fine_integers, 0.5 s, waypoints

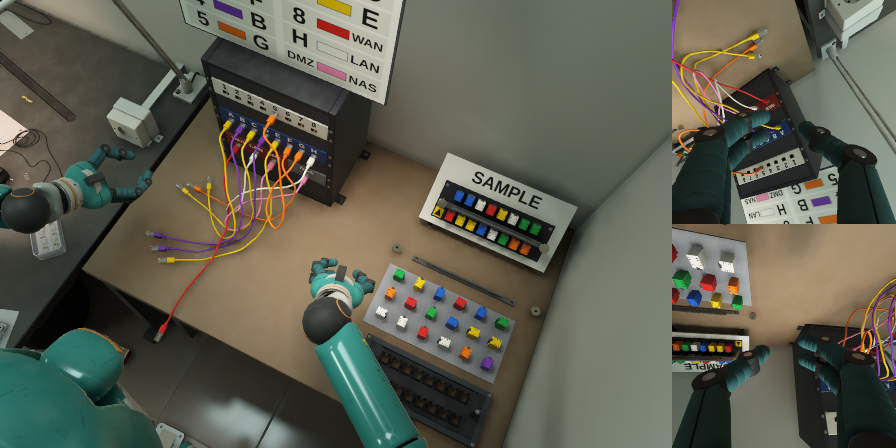R 509 -269 195, 62 15 -77, -24 97 0, 31, tips 0 -25 146, 12 23 146, -12 23 146. L 502 187 226, 84 -12 -53, 39 82 43, 31, tips 0 25 145, 12 -23 147, -12 -24 146. Base. Camera 160 -395 1171, 40 17 -90, 46 -89 3
50916,-26947,19511,-2894,24367,1082,3076,0,-2457,14557,1151,2341,14649,-1152,2316,14631,50207,18716,22640,7081,20226,2286,3116,0,2466,14521,1151,-2332,14667,-1152,-2387,14631,0,0,0

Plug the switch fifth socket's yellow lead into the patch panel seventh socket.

50930,-26956,19488,-2891,24374,1078,3036,0,-2491,14521,1152,2351,14644,-1151,2272,14630,49855,24413,19409,1544,24638,-895,3086,0,2507,14531,1152,-2373,14610,-1151,-2356,14623,-2,1,2
